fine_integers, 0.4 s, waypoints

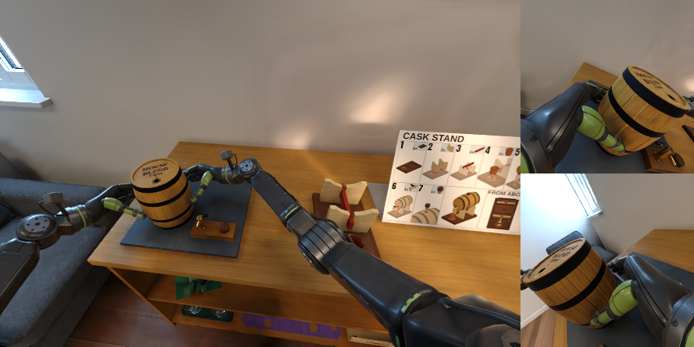R 605 112 105, -29 85 -44, 93 36 7, 96, tips 15 -12 123, 20 107 124, 4 106 125, -12 107 122, -28 103 103. L 581 233 106, 6 -90 -43, -100 -3 -8, 96, tips 15 12 123, 20 -107 124, 4 -106 125, -13 -107 121, -28 -104 102. Base. Head -13 41. Camera 106 -16 571, 73 -17 -66, -23 -97 0
60499,11228,10462,-11684,-17739,-8113,9600,1474,-1240,12257,2046,10694,12362,411,10594,12499,-1237,10702,12173,-2805,10324,10288,58125,23300,10636,15372,-15687,10445,9600,1495,1218,12299,2019,-10699,12368,400,-10627,12529,-1255,-10735,12135,-2821,-10446,10217,0,0,0,-2276,7198

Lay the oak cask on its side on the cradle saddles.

59870,13677,10563,-11632,-17758,-8061,9600,1478,-1254,12253,2087,10539,12420,416,10611,12497,-1231,10674,12174,-2824,10488,10260,58474,20839,10659,15337,-15703,10408,9600,1522,1148,12351,2156,-10536,12431,402,-10644,12526,-1262,-10751,12115,-2820,-10454,10236,4,5,3,-2265,7198
